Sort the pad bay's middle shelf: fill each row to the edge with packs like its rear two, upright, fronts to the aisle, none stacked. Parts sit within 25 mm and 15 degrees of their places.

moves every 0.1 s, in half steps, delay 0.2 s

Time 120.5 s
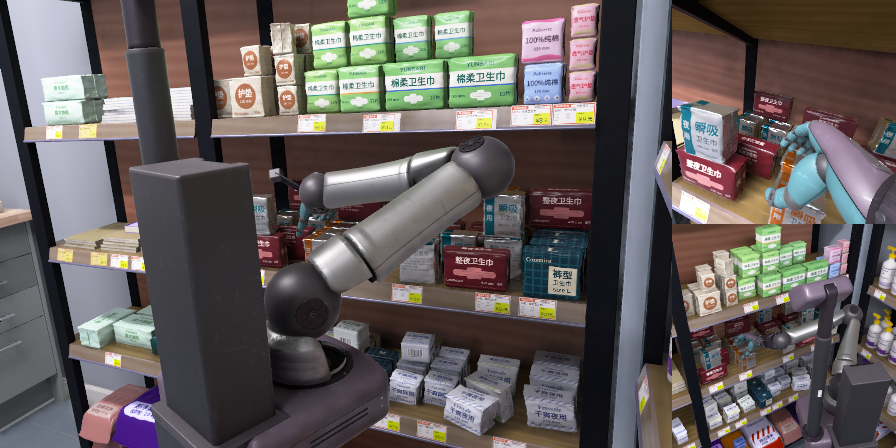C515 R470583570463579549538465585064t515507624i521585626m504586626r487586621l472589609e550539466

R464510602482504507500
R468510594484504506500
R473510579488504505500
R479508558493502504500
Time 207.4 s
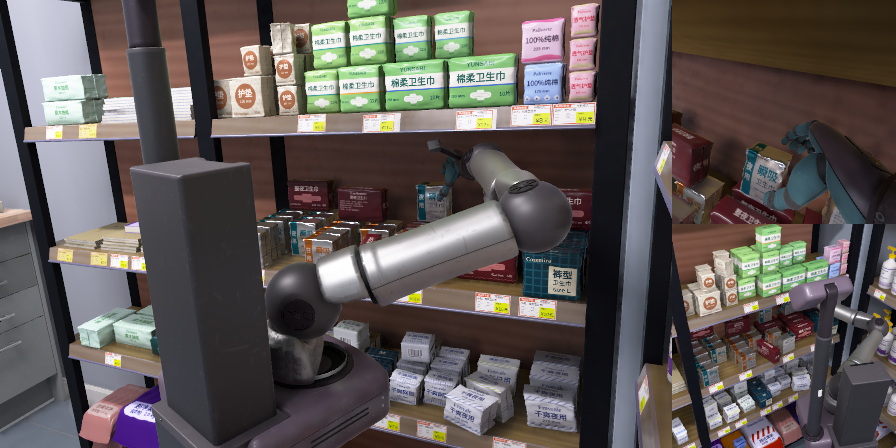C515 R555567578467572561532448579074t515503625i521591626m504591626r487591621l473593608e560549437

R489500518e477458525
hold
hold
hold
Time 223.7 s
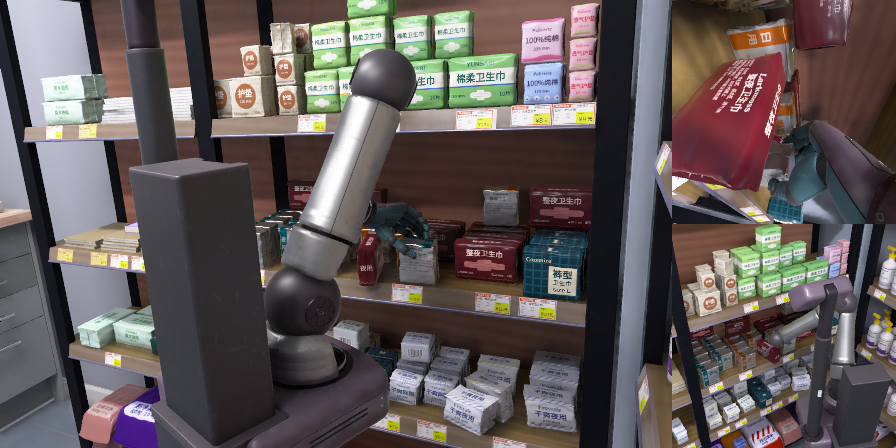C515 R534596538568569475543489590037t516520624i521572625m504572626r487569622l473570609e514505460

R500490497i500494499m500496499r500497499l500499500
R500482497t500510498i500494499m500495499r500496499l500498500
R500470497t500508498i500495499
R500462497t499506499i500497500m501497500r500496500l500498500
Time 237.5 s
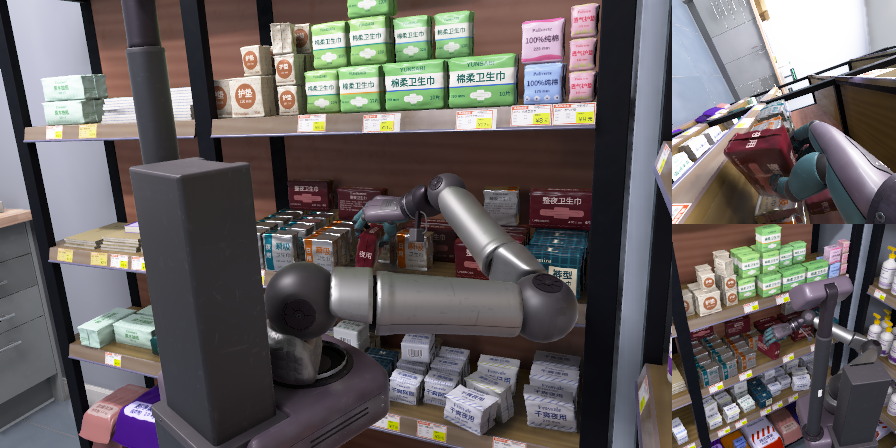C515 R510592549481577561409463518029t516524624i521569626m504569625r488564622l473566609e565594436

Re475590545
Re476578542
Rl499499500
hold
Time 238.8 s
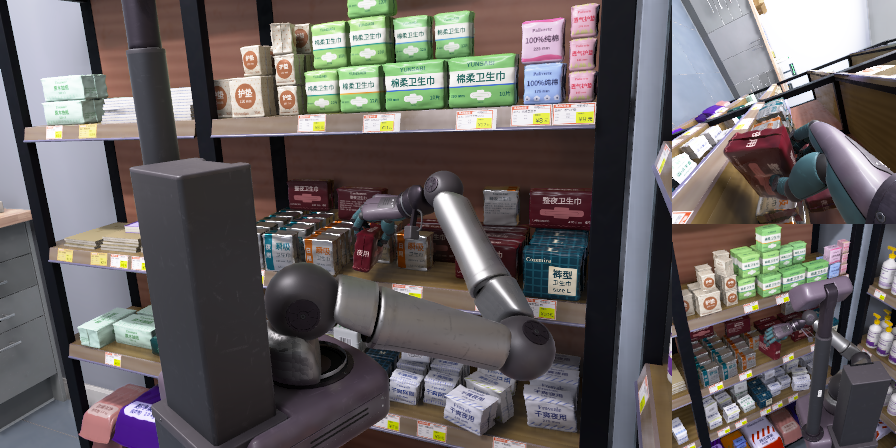C515 R509590546486579559411464528030t516524625i521569626m504568625r488564622l472565609e563607440

R521480450486558502500
R533484456487560500500
R547488462492562499500e499426422
R555492466493562498500e494430426
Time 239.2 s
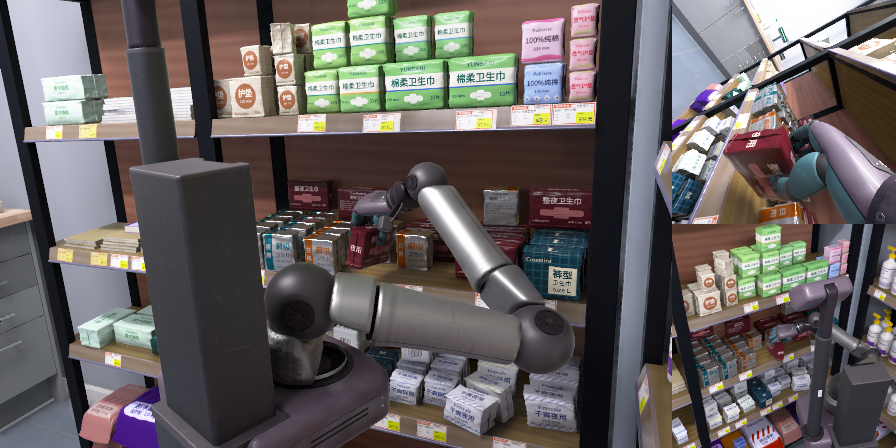C515 R511587537503585553425467557030t516524625i521569626m504568625r488564622l472565609e564595427

R560496469495564497500e492438436
R563498472496564495500e491438444
R564500473498564494500e490442455
R566502475500562494500
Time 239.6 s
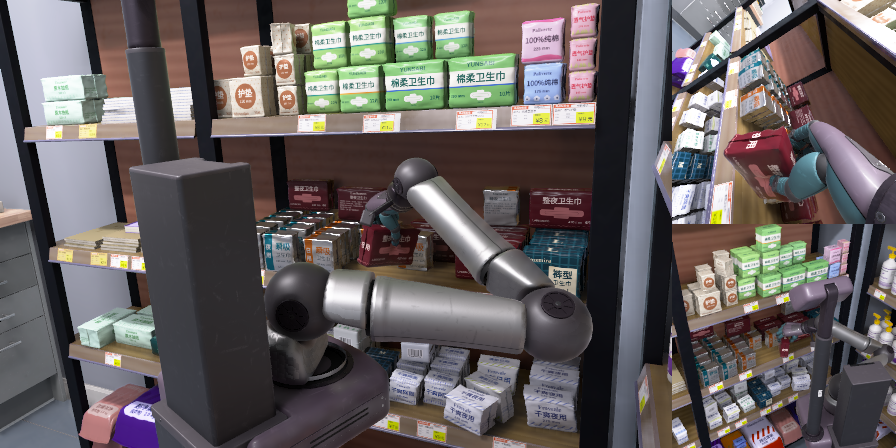C515 R521586531522587545450471582030t516524625i521569626m504568625r488564622l472565609e563584415

R567508477503562492500
R570510477506562492500
R575514477508562491500e492466488
R581516478512562490500e496482495
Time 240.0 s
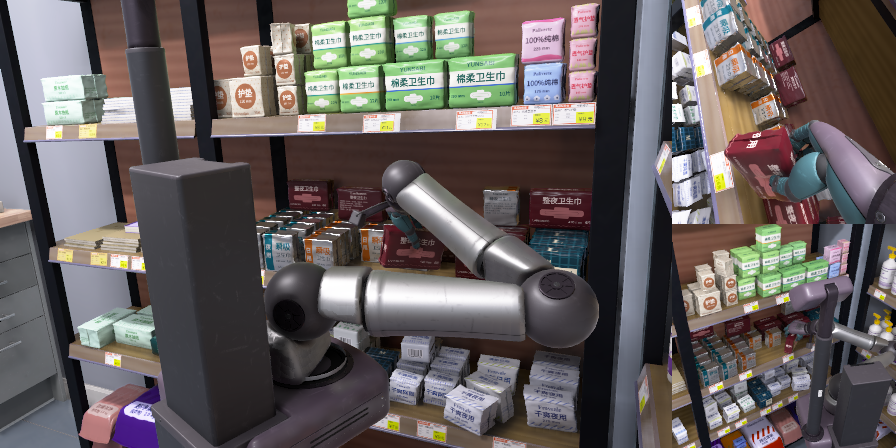C515 R533587527540586533482472594030t516524625i521569626m504568625r488564622l472565609e561576410

R588520477514560488500e497492497
R591522477517556486500e499504496
R584522478517548486500e499510498
R574522481515542487500e503516503
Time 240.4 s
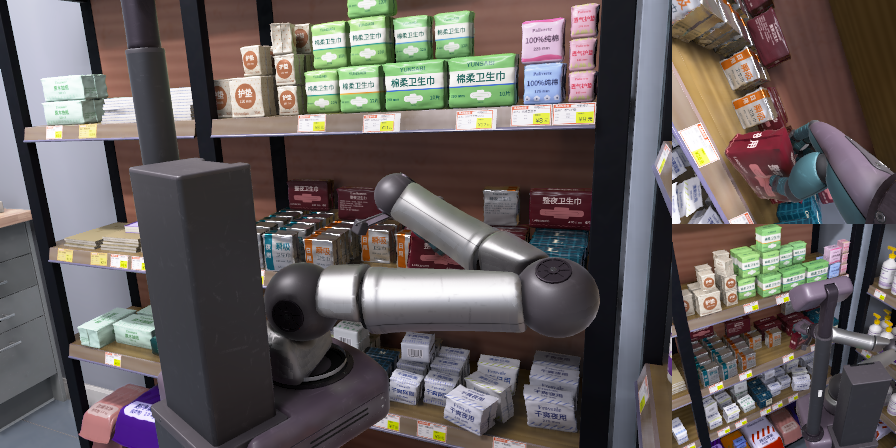C515 R550590522556580521517464592030t516524625i521569626m504568625r488564622l472565609e561574408

R560520487511532488500e504518507
R549522492508524491500e504518507
R531524499505516493500
R518524506
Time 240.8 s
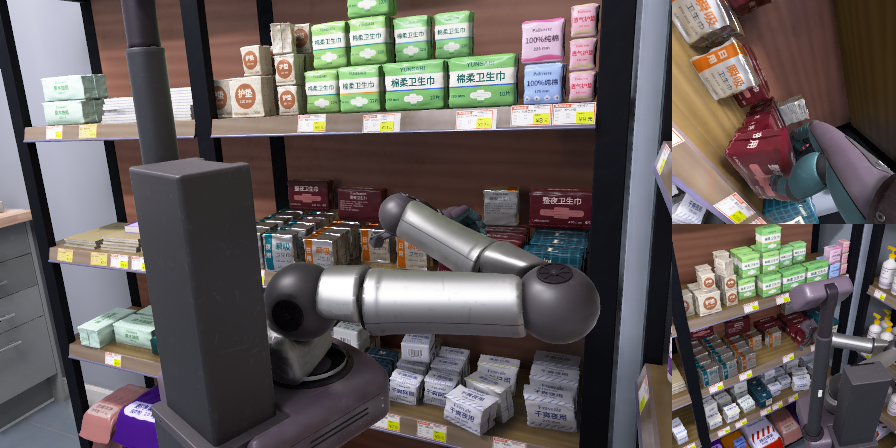C515 R562594519565575514533456584030t516524625i521569626m504568625r488564622l472565609e561577409

R508522509
R504518507
R501512504t499499500i500502500m500503501r500504500l500505501
Rt499492500i500509500m500510501r500513500l500513501
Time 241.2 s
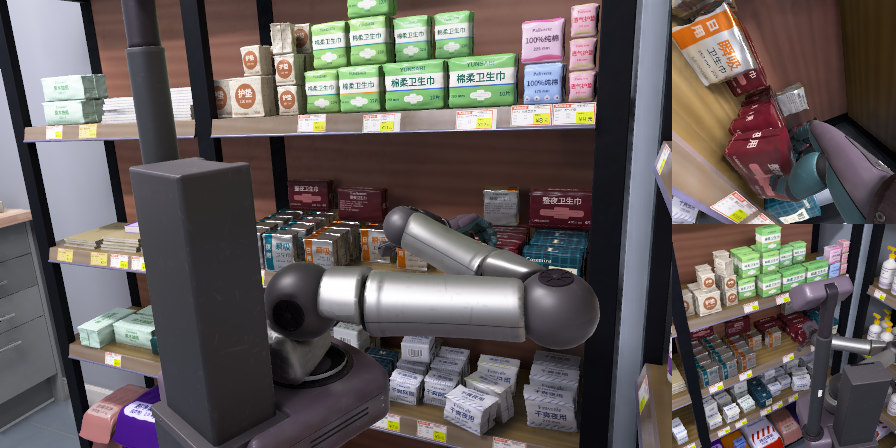C515 R565597520566574512536455582030t516524625i521569626m504568625r488564622l472565609e562579410

R500502500t500487499i500513499m500514500r500519500l500515500
Rt500488499i500512499m500512499r500516499l500516499
hold
Rt500497500
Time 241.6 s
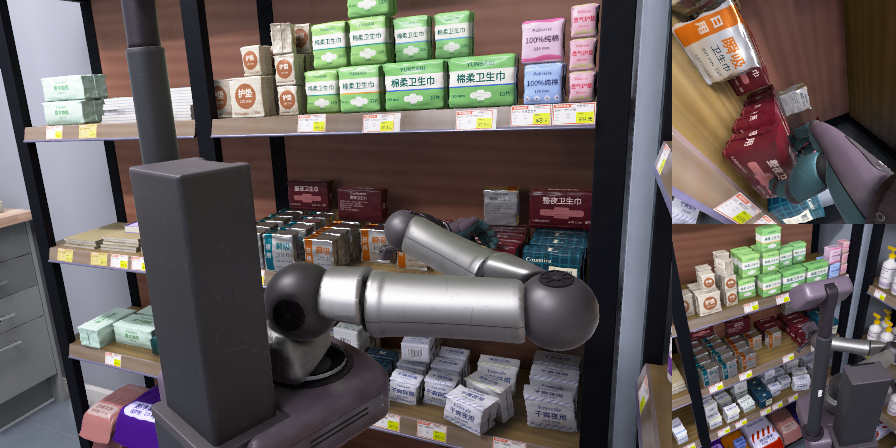C515 R565599520566574512535455582049t515515625i521579625m504579626r488579622l472578610e562579411

Rm500501500
hold
hold
hold
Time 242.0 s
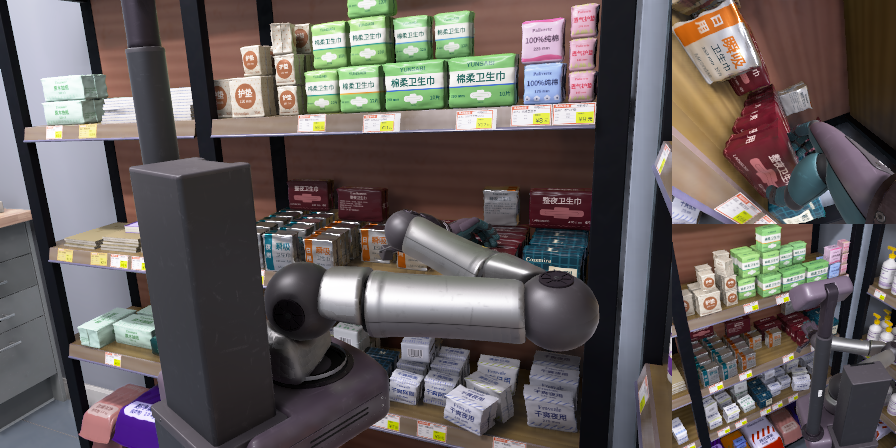C515 R565599520566574512535455582059t515510624i521584625m504584625r487584621l472586609e562579411

hold
hold
R497498500
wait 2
R500496500
R500488500
R499478498
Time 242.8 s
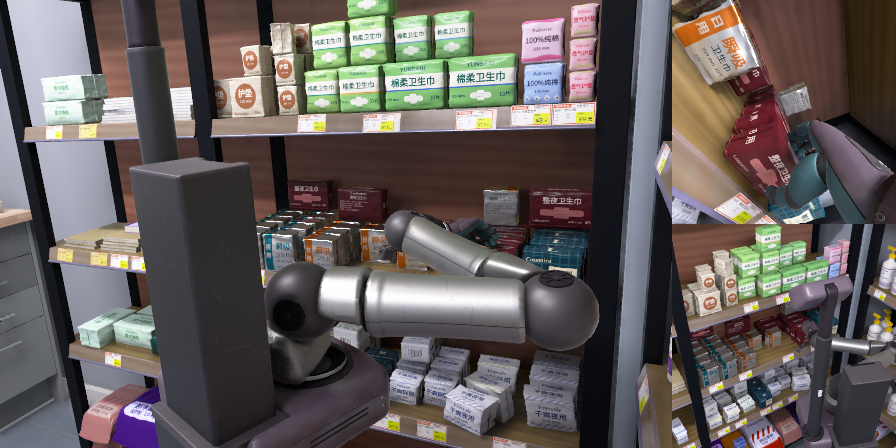C515 R565599520566574512535455582059t515510624i521584625m504584625r487584621l472586609e562579411

R497468500
R497460500502502499500t500494500i500506500m500506500r500506500l500506499
R498452501503504497500t500490500i500510500m500510500r500510500l500509498
R500444503508506493500e501480520
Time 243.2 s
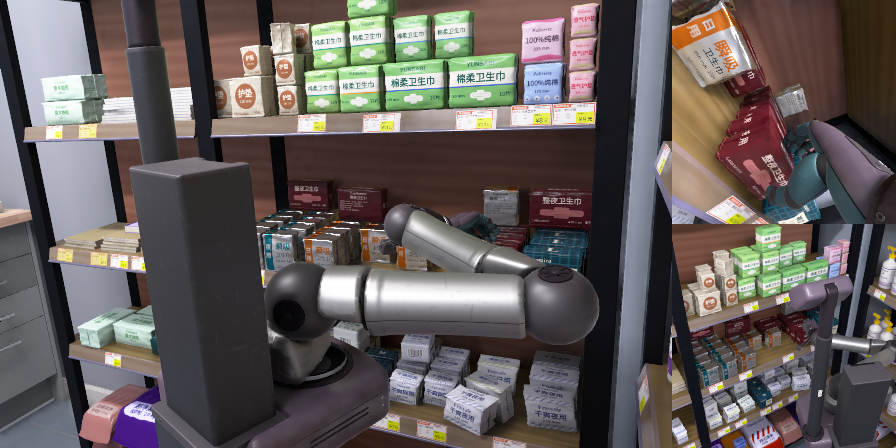C515 R565594521567574512536455582061t515509624i521585625m504585625r487585621l472587609e562576411

R503436513511510491500
R508432525515512490500
R515434542518512490500
R523442557518510493500
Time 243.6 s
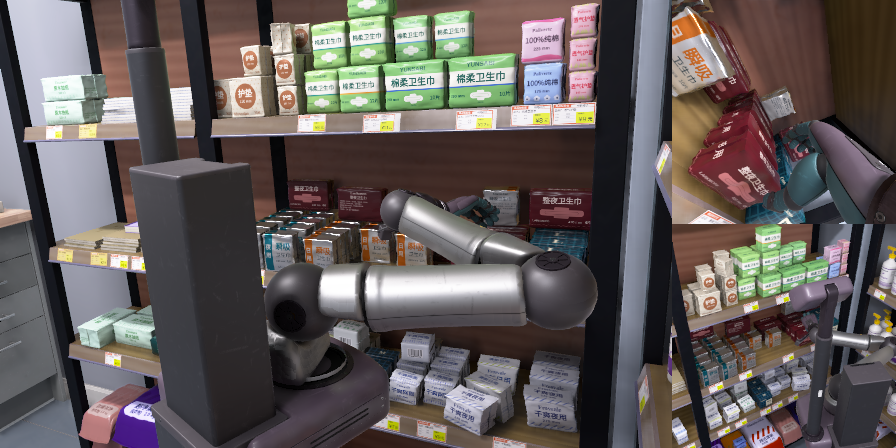C515 R566584523570570512538449577079t515500624i521594625m504594625r487594621l472595607e563572416

R535452578517504496500e511496567
R546458595518498500500e511506565
R552464606520490504500e508516562
R556466610518484508500e507522554
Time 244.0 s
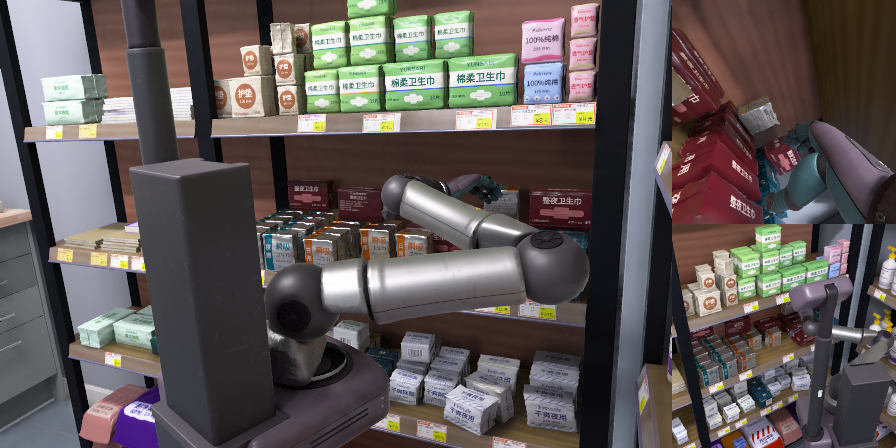C515 R572575535572567517539440570079t515500624i521594625m504594625r487594621l472595607e564570426

R559472608513478515500e505522549
R558478603509474519500e504520541
R553486592504472523500e501510538
R544494576498474523500e500506534
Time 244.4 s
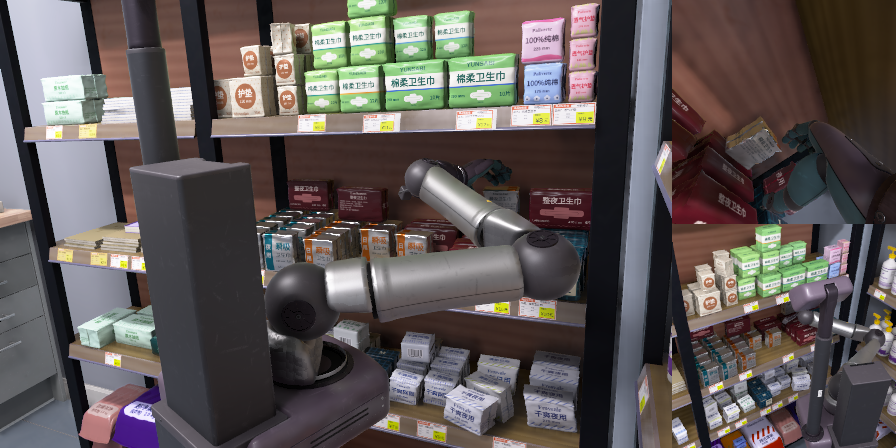C515 R582571554565570529536438570079t515500624i521594625m504594625r487594621l472595607e566573435

R533500556497480518500e499500530
R523502539496486514500
R511500522499492508500
R505500509
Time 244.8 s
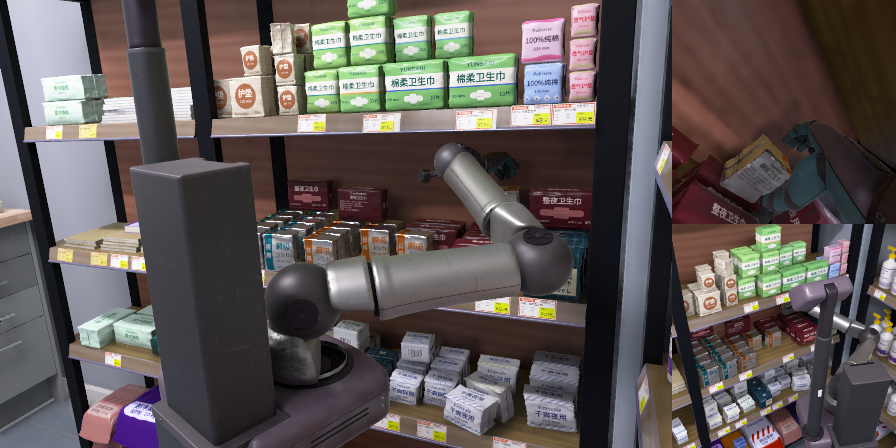C515 R588571565552578535534443575079t515500624i521594625m504594625r487594621l472595607e566573441

hold
hold
hold
R502500506496498501500
R505504512490496504500t500505500i500494500m500495500r500494500l500496502
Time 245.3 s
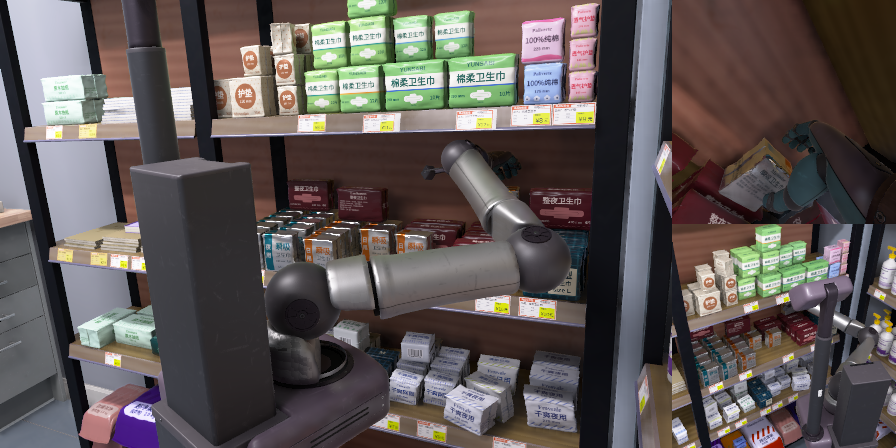C515 R589571567550579536534444575079t515500624i521594625m504594625r487594621l472595607e566573442

R505516512488496505500
R504526507488498505500t500505500m500495500
R501532502t500503500i500497500m500499500
R500530500494500502500t500508500i500495500m500498500
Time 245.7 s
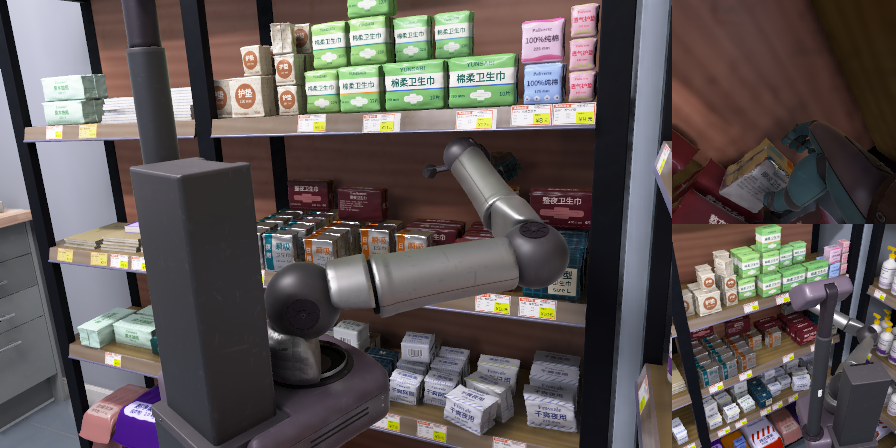C515 R589573568548581533534448579070t515504624i521589625m504589625r487589621l472591608e565571444

R499522498t500501500i500500501m500499500
Ri500501500e501512504
hold
Rt500506500i500494500m500494500r500494500l500494501
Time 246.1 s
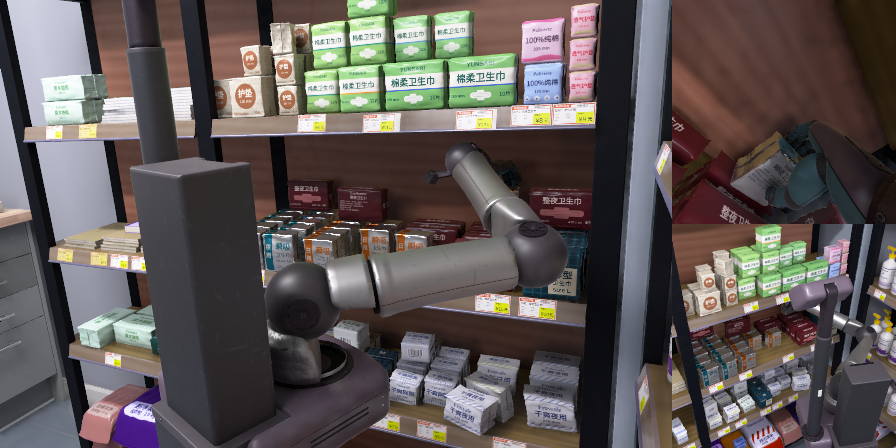C515 R590578568547583530535451580064t515508624i521586626m504588625r487588621l472591609e565572444

Rt500512500i500487500m500488500r500487500l500487501
Rm500488500l500488500
Rt500501500i500499500m500500501r500494500l500495499
Rt500506499i500499500m501500500r500495500l500497500
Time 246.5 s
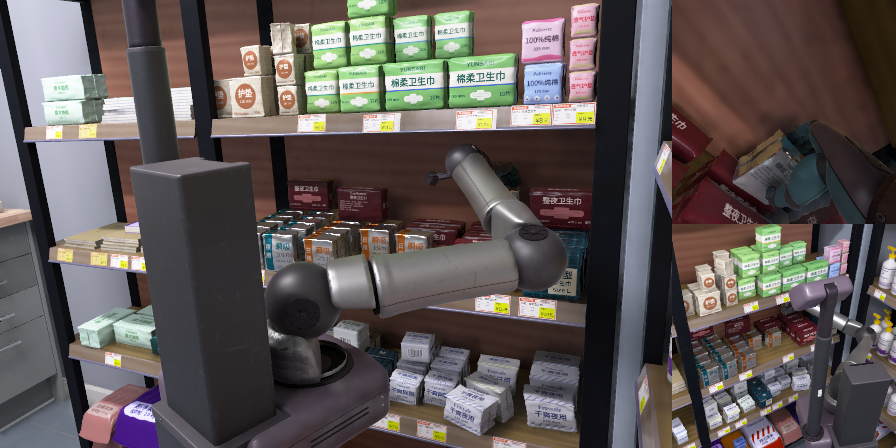C515 R590578568547583530535452580052t515513625i521579625m504580625r487581621l472581610e565573444

Rt500512498i500496499m500499499l500497500
R499496498t501514498m500496499l500497500
R499490498t500512499i500494500m500496500r500496500l500498500
R499482498t500511499i500495500m500496500r500495500l500498500
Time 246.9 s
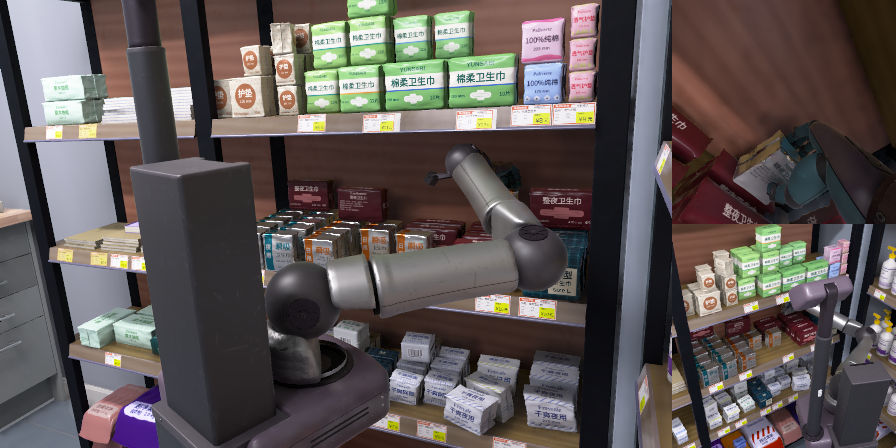C515 R590578568547583530535452580045t516517624i521576625m504578625r487576622l472576609e565573444

R499476498i500495500l500497500
R499476498t500511498i500494499m500496499r500495500l500496500
R497482497m500496499r500495500
Ri500494499l500498500
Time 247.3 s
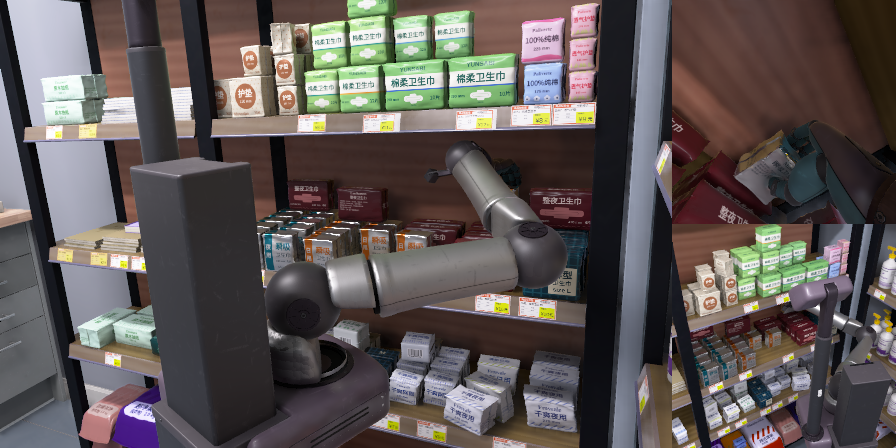C515 R590576568547583530535452580038t516521624i521573625m504575625r487573622l472573609e565571445

Rm500497500l500498500
R499498498t499508499i500496500
Rt499506499i500497500r500497500
Rt499505500i500498500l500499500
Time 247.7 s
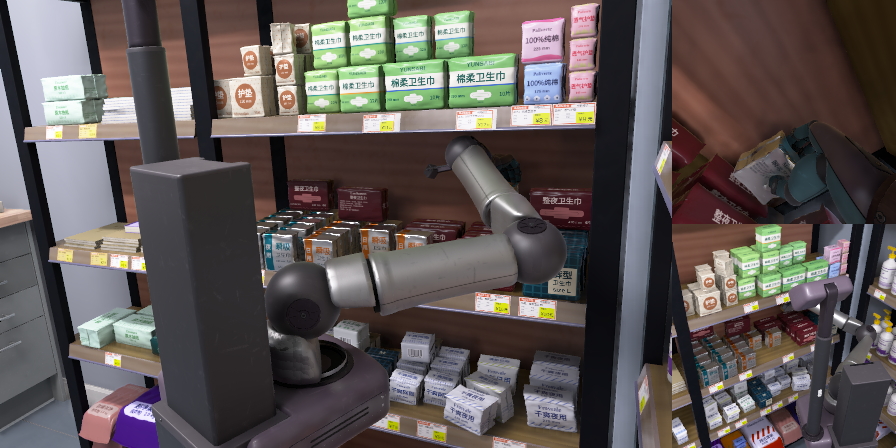C515 R590574568547583530535451580035t516522624i521571625m504573625r487570622l472570609e565570445

Rt499504500r500497499l500499500
Rt499504500i500499500m500499500e497482497
Rt499504499r500497499l500499500e492452488
R499496498l500499500e486424483
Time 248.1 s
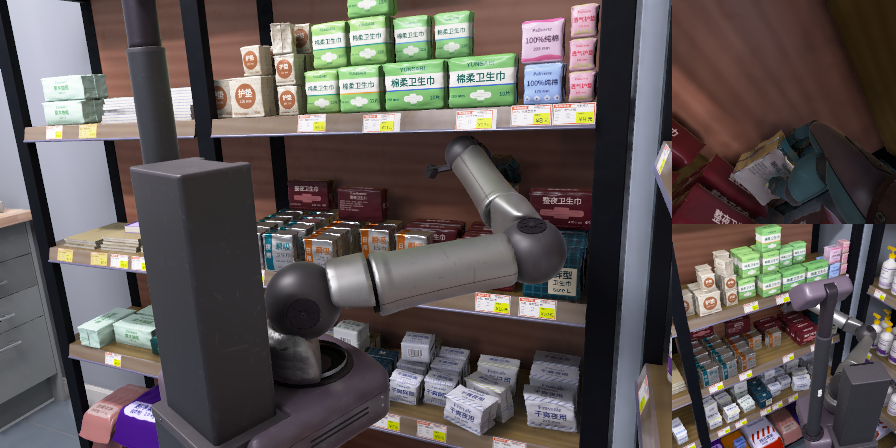C515 R590574568547583530535451580037t516519625i521571625m504572625r487569622l472569609e565570444

Rt500504499e480412483
Re476412484
Re471414488
Ri500499500e474428494
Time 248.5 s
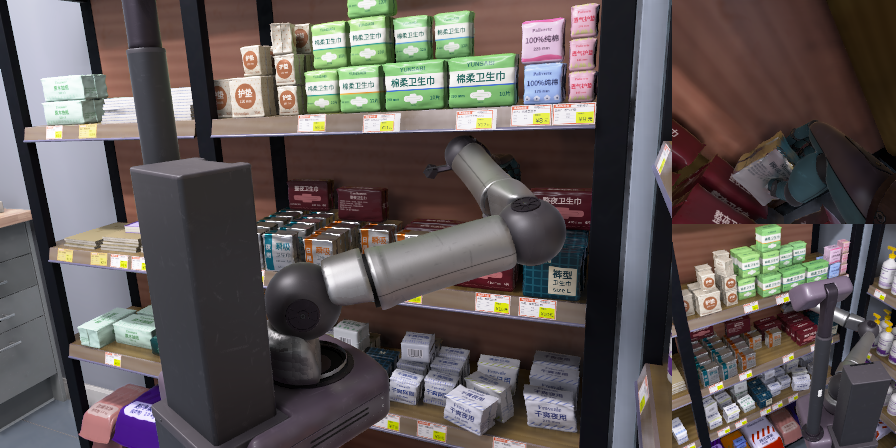C515 R590574569547583530534451580039t516518625i521571625m504572625r487568622l472569609e562556441

Rt499504500
hold
hold
hold
